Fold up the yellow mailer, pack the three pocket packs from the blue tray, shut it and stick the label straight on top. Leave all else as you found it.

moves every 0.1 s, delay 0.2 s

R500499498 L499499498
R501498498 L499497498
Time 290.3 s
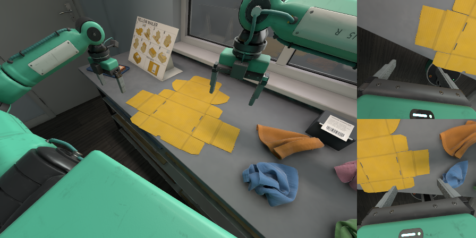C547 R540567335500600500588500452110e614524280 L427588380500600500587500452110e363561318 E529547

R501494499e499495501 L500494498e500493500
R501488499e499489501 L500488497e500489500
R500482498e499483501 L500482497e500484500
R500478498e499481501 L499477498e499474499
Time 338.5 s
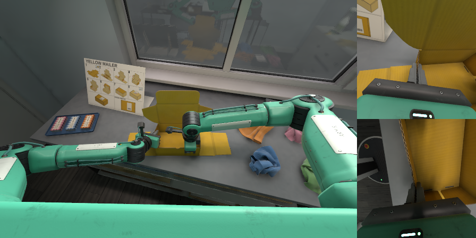C550 R512657329500600498501502600003e603580324 L469655360521553582597501474002e370604292 E501550

R500501500500501500500
hold
R501493499
R501470499
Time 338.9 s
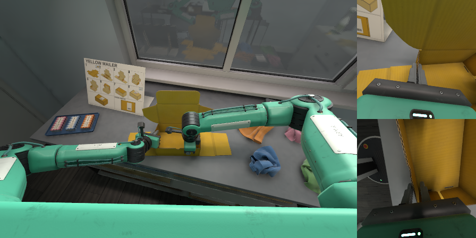C550 R512657329500600498501502600020e602580324 L469655360522553582597501474002e370604292 E501550

R503451499500503501500e510473502
R516457502500514506500
R530474503499526511480 L499504499500500500500
R540484505497531514500 L499504499500500498500
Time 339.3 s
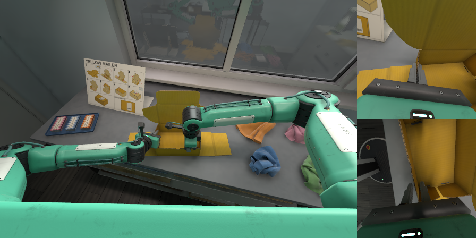C550 R513646329499600498503502600020e604574324 L469655360522553582597501474002e370604292 E501550

R543486506496531515500 L498504499500500497500
R545489508494531515500 L497505499500500495500
R547493510493531515500 L496505499500500494500
R548499513491530515500e544498447 L496505499500500494500
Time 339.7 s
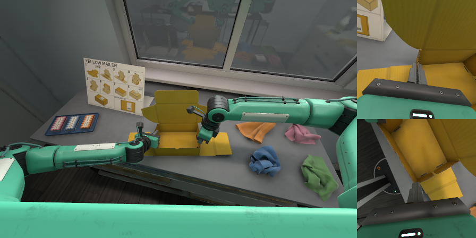C550 R527637331481598499541509591000e627573310 L469655360524552582596498473002e368604291 E501550

R548503515489530514500e536497451 L496505499500500494500
R549506516487529514500e529498455 L497505499500499494500
R548508516486528515500e522501460 L497504499500499495500
R547510516485528515500e517502465
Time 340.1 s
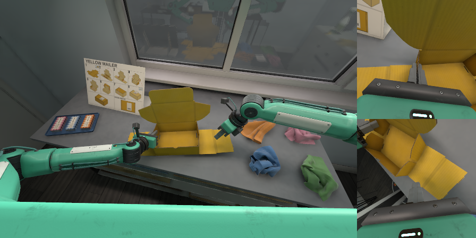C550 R546637337460592500572532562000e646572288 L468656360529550582596489473002e366604288 E501550

R544513515484526515500e511501475
R537520513484523514500e505506485
R528528510486519511500
R513535505492511506500
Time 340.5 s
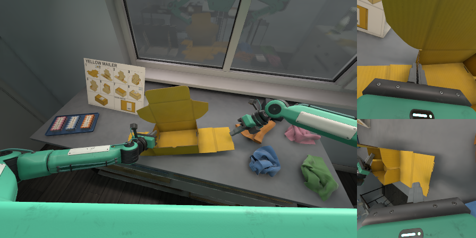C550 R566641344441581500579558521000e654572273 L467655360531549582595484473002e365604286 E501550

R502535501
R498522500
R499508499
hold
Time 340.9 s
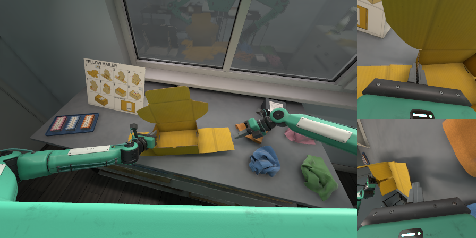C550 R573654347433574501574567499000e653578272 L467656360531549582595485473002e365604286 E501550

L499504500
R496499500
R485502500
R474503500500501501500 L499504500500500501500
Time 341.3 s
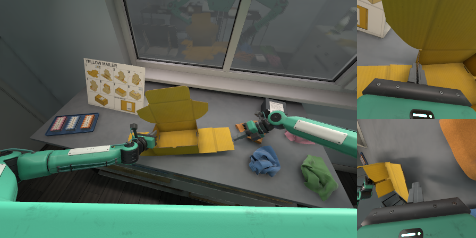C550 R573657347433574501574567499000e653579272 L467656360531549582595484473002e365604286 E501550

R470494500500500502500 L500504500500500503500
R470480500500500504520 L501504499500500506500
R468468500500500506500e497494510 L502503499500500508500
R462466500500500507533e495496513 L503504500500500508500
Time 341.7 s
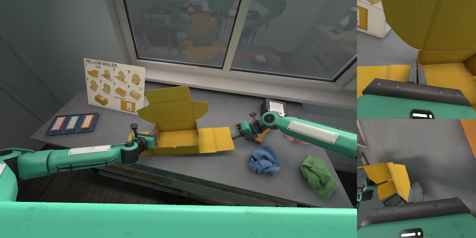C550 R565657347432573501573568498000e651581276 L467656360530549582595486473002e365604287 E501550

R454469501501500506500 L504504500500500507500
R448478500501500505515 L504504500500500506500
R446488500500500502500 L502504500500500504500
R446496501500500498505e477504535
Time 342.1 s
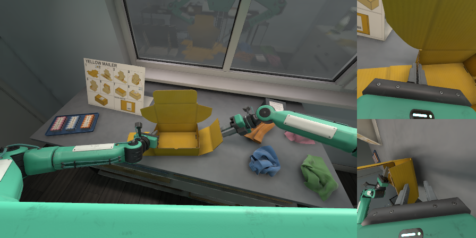C550 R550644348426568501568574499040e649579280 L468655360523552582596498474002e368604291 E501550

R449506501500500495500e473501539
R457514500500500491509
R473520499500500486500
R487521500500500481497
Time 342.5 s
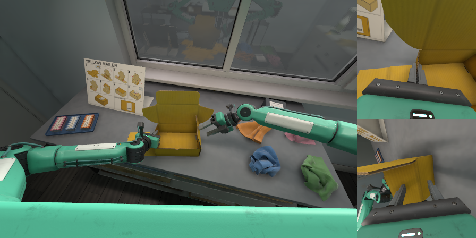C550 R528642348427569501569573499060e640581294 L469655360522553582596501474002e369604292 E501550

R496521499499500475500
R498519499499500469490
R501517500499500467500
R501518500500500468491e451483538
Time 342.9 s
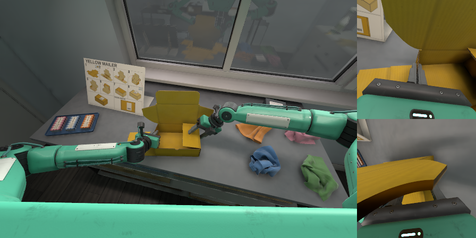C550 R520651348447585501585553498065e629578307 L469655360522553582596501474002e369604292 E501550

R504520500500500472500
R504523499500500478490
R505524498499500487500
R503521498
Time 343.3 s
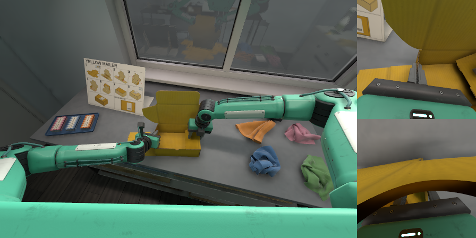C550 R521658348489599501599511498049e611571322 L469655360521553582597501474002e370604292 E501550

R503513499500500499497
R503504499500500500490
R504500499500500500493
R505500499500500500490
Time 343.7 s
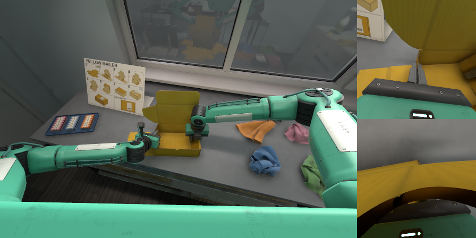C550 R523666348500600500600500498037e605574324 L469655359522553582597501474002e370604292 E501550

R507500499500500500490
R509500499500500499490
R508500499500500498490 L500505499501500500500
R508501499500500498490
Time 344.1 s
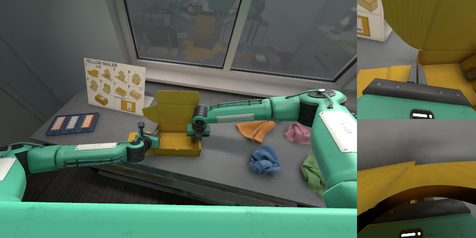C550 R524666348499600500600501498027e607574323 L469655360522554582596501474002e370604292 E501550

R506501500500500498490
R504501500500500498490
R503501500500500498492
R502501499500500499493
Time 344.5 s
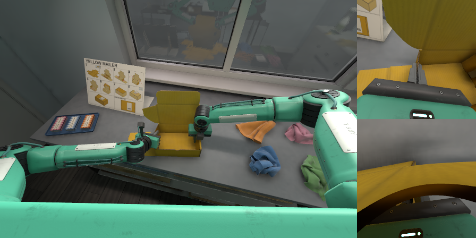C550 R526665348499600500600501498016e608574323 L470655359523553581596501473002e369604292 E501550

R501501499500500499495
R500501499500500499495
R500501500502500500500
R500501503512500499500
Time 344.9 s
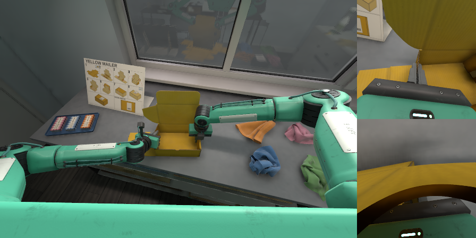C550 R526665348500600500600500498009e608574323 L469655359522553582596501473002e369604292 E501550

R500502505521500499500e503498499
R499503506526500500500 L499505500
R499505504524500499500
R499509502520499500500
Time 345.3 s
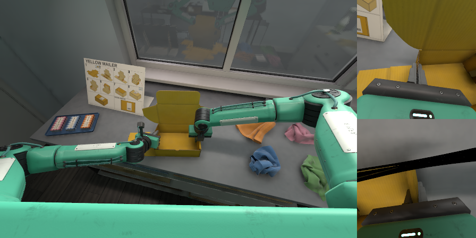C550 R526666349500599513600500498009e609573322 L469655359523553581596500473002e369604292 E501550

R499512500515499500500
R499512497509499500500
R499512496506499500510
R499514496505499500507
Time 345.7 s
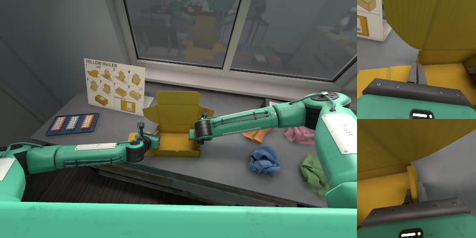C550 R526666352501593537600500497010e609575322 L469655359523554581596501473002e369604292 E501550

R500515496
hold
R501512497506500499514
R501506497e497504501
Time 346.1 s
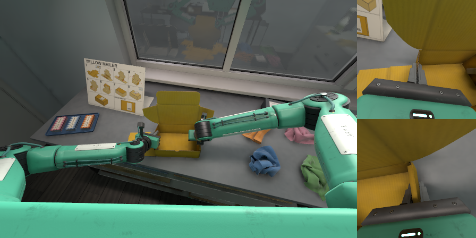C550 R526666352500593538600501498016e610576322 L469655360523553581596500473002e369604292 E501550

R501500497e498501501
R501500498
R501501498
hold
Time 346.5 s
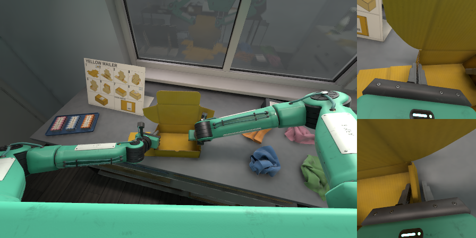C550 R526665351500592539600501498030e609575322 L470655359523553581596500472002e369604292 E501550

hold
hold
hold
R500500498 L498504501501499501523
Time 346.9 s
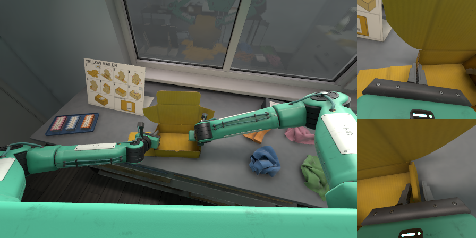C550 R526665351501591541600500498030e609575322 L470655359523553581596500472002e369604292 E501550

R500498498501500500470 L498500500e501498503
L496489493
L495477485
L494470481
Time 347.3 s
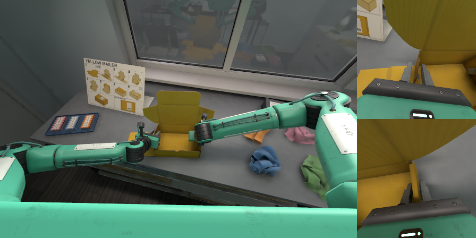C550 R526664351501591541600500498012e610575321 L469654359522554581596501473025e369603292 E501550

R501499500 L493470482499500499500
R501499504501500502500 L484474489489502494500
R502499509501500504500 L474478496479504489475e466450484
R502499511501500505500 L467481500475505487500e463442478
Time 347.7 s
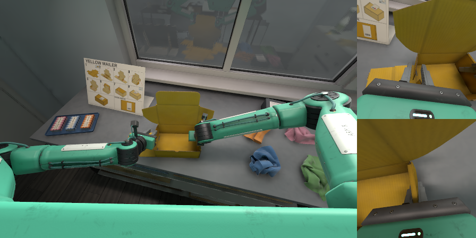C550 R526664351500591542600501498009e610575321 L466643352524555580596499473025e365599289 E501550

R502500512501500506500 L466483501475505486500e469444476
R502500511501500506500 L466488504477504487500e478453479
R502499510501500505500 L467495508480503489500
R501500509501500505500 L468502510481503491500
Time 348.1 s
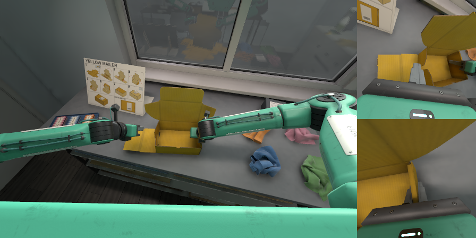C550 R527664356494591542600507498009e613575320 L453636352540573556592472471000e351578281 E501550

R501500509501500505500 L468507511481503491500
R502500509501500505500 L467510512480503491500e499503497
R502499509501500504500 L467513512479503491500e503512503
R501499506 L468520510476504490500e508517512
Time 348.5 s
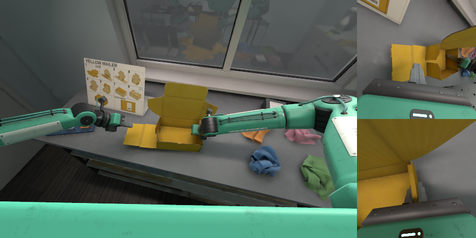C550 R527664360488590542599514498009e616575318 L439637356552579533585452479000e346567275 E501550

L469526510473504489500
R500500499501500501500 L480532506480503491500
L493536503490502495500
R501499499 L501527499497501499500
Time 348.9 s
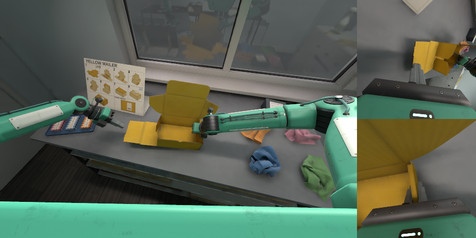C550 R528664362486590542599517498009e617575317 L425646360565576502576435494000e349573278 E501550

L502511498
L501501499
hold
hold
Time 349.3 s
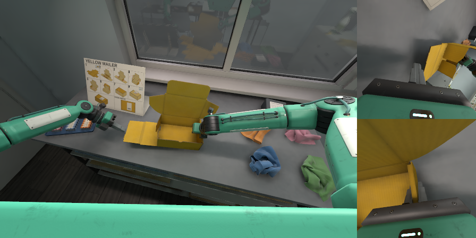C550 R528664362485589543598517498009e617575317 L425656360567574497574433496000e353579283 E501550

hold
R501500499
R501501499 L501498500
hold
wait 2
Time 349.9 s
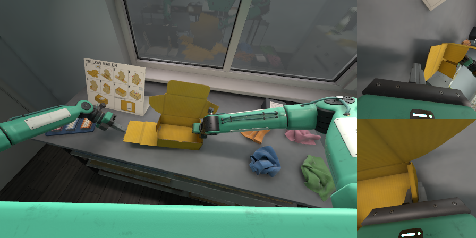C550 R528664362485589542598517498009e617575317 L425656361567574497574433496000e353579283 E501550

L514504497
L527506496499500500500
R501500499501500497500 L532496497499500498500e507502511
R501500499501500494500 L530480498500500496520
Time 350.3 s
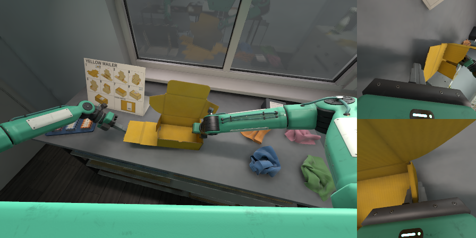C550 R528664362485589542598517498009e617575317 L428657360567574497574433497000e353580283 E501550

R499500499501499492500 L531468498500499494500
R497500500501499493500 L537465497500500493528
R496500500501499494500 L544468497500500494500
R498500499501499494500 L550476497500500495516e512500519
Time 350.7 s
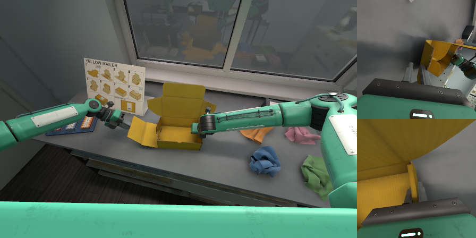C550 R528665362495591542600507497009e614574319 L440648360571570497570429498029e355579286 E501550

R499499499e490497506 L554487496e517502524
R500499499501500498500 L555495497500500501505e522503529
L551506496500500505500e526502532
L544513496500500508508
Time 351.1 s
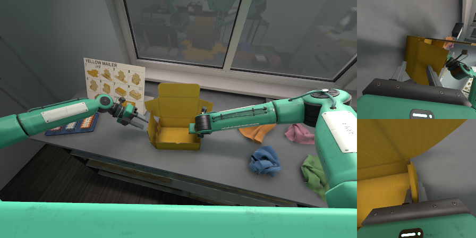C550 R527664362500591542600500498009e609573322 L461640359575566497566425497060e358579292 E501550

L530520496500501513500
L516521497501501518497
L507521498501501525500
R500499500 L503520497501501531492
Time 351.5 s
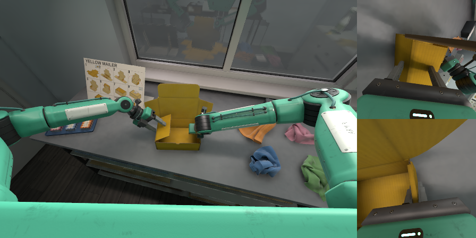C550 R527665361501591542600500498009e608573322 L476647358564576497576435497068e368578304 E501550

L501520498501500533500e543475537
L500521498501500531490e548479535
L497523499501501528500e548491529
L497525498501501522490e540500521
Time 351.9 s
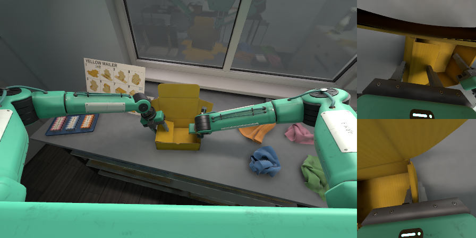C550 R527665362501591542600500498009e608573323 L477654359527596499596473497051e382569318 E501550

L496526498500500513490
L498525497
L498514498
L498506498500501500490
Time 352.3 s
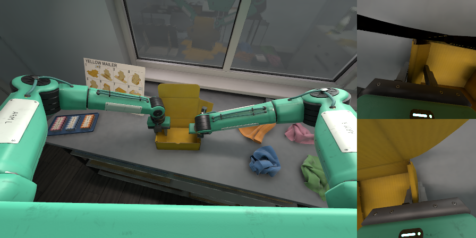C550 R527664362501591542600500498009e608573323 L475662359500600500600500497039e397566327 E501550

L497501499
L497500499500501500490
L495500499500500499490
L493501499500500500490
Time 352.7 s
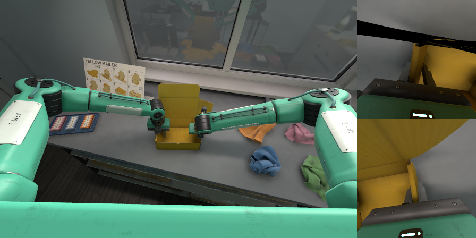C550 R527664362501591542600500498009e608573322 L474665359500600500600500496031e397568327 E501550

L493501499500500501490
L493501499500500502490
L494501499500500502490
L496501499500500502490
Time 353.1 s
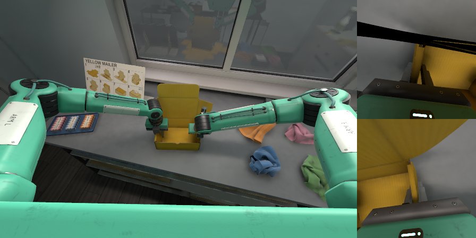C550 R527664362501591542600500498009e608573323 L473664359502600500600498496022e395568326 E501550

L497502499500500502490
L498502499500500501491
L499502499500500501493
L500501499500501500495
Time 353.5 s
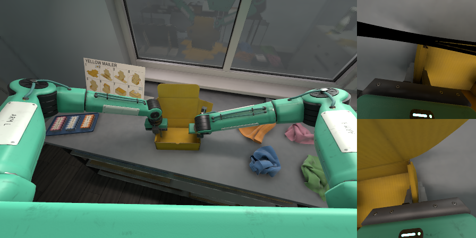C550 R527664362501591542600500498009e608573323 L472664359500600500600500496011e395568326 E501550

L500501499500501500495
L500501499500500500495
L500501499500500499500
L500501500502500499500
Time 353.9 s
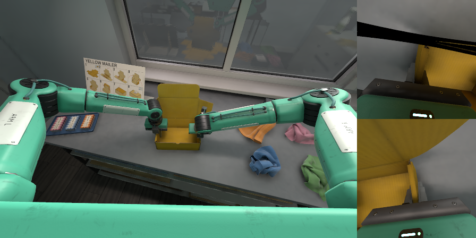C550 R527664362501591542600500498009e608573323 L471664359499600500600501496009e395568326 E501550

L501501502510500499500
L501502504521500498500e493497497
L501503505526501498500
L501505505525501498500
L502509502520502498500
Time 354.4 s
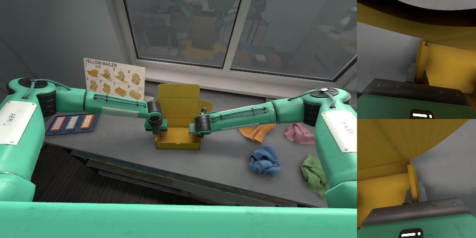C550 R527664362501591542600500498009e608573323 L471665360499599512600501497009e394567326 E501550

L502511500515502498500
L502511498511502498500
L502512497507502498510
L501513496506502498507
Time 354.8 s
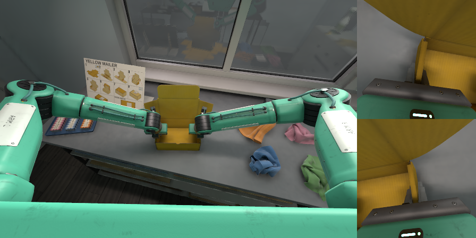C550 R527664361501591542600500498009e608573323 L471665363500593536600501498009e392568325 E501550

L501515496
L499515496506501500500
L498513496506500501514
L498507496e501505500
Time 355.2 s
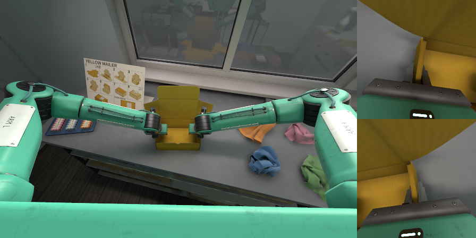C550 R527665362501591542600500499009e608573323 L472665363502593537600499496016e392569325 E501550

L498501496
L498500497
L498501498505500500500
hold
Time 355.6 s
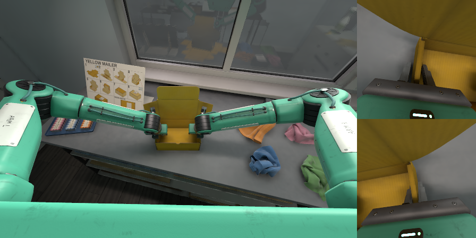C550 R527665362500591542600500499009e608573323 L472664362502592538600500496030e392568324 E501550

hold
R501486500500501500521 L498488499
R501469500 L498472499
R499450499e507472500 L499452500e491472498
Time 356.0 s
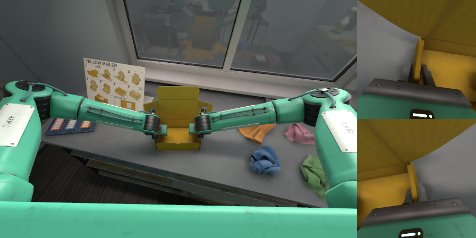C550 R527664362500591542600500499009e608573322 L472664362502591541600500496030e391568324 E501550

R501443498500499500500e510466498 L497442500e489464497
R509454498497486501500e523468489 L483448503499499500500e480466489
R518472498494472503510e536475478 L467461506497499500534e469472480
R524482499494464505500 L456468509496498500500
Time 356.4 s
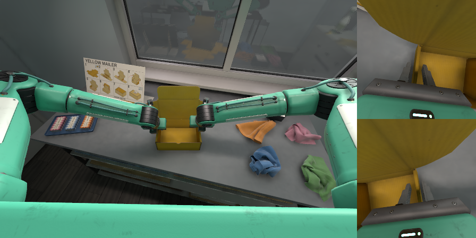C550 R527647362500591542600500500030e612562322 L471647362502591542600500496030e388558323 E501550

R527481498496463506500 L452468510496498500500
R528480498499464507500 L448473510496498500500
R527479499501466507500 L445479510497498500500e467489467
R526478503503467508500 L442490511497498500500e470495468
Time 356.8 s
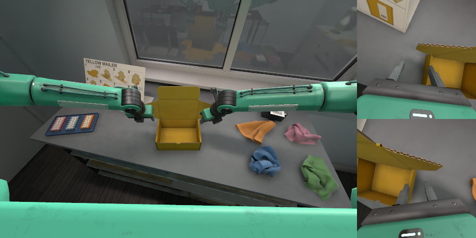C550 R536637361478593530590508544040e628553310 L455632365501593537600499499064e373548312 E501550

R524477506505467510500 L440501511496498501500e474503471
R519479512507467511500e515522480 L437509512496498501500e478505473
R513480520509466513500 L434514513496498500500e481507475
R507482524511466514500 L433515513496498500500e484510478
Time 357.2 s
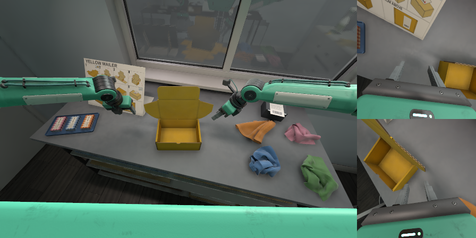C550 R547628363455588517558514580040e641553297 L431628370501595532600499501064e360547298 E501550

R502483526513468516500 L433515513496498500500e488510483
R499489518511477513500 L433516512497498501500e492508488
R499494508506489506500 L435515512497498501500e495506492
R499498500502497501500 L438514511497498501500e498506497
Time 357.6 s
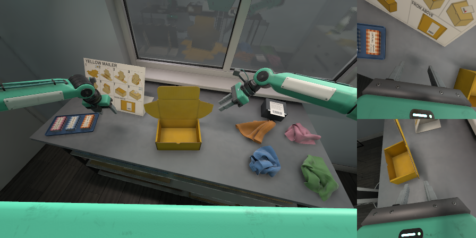C550 R551620372433575502512508599040e641563297 L403634375500597526600499504064e352550288 E501550

L440512510496498501500
L444512510496498501500
L447512510496497500500
L462509506
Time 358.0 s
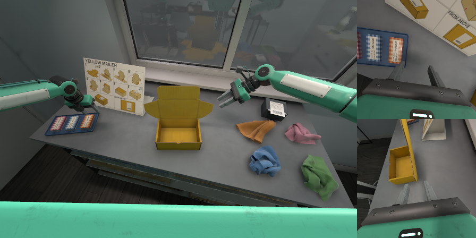C550 R550618375429571499502503600040e640565298 L377640380499598521600499506064e351552285 E501550

L483503502
L498499499500500501500
hold
hold
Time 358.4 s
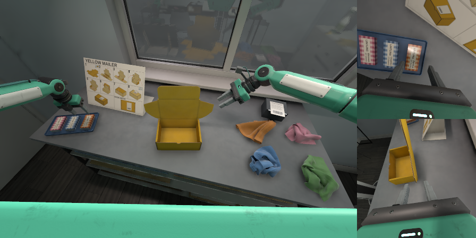C550 R550619375429571499502503600040e640565298 L361644382500599517600499509064e352555286 E501550

hold
L494519502501499500497
L489538504e510515516
L491545502
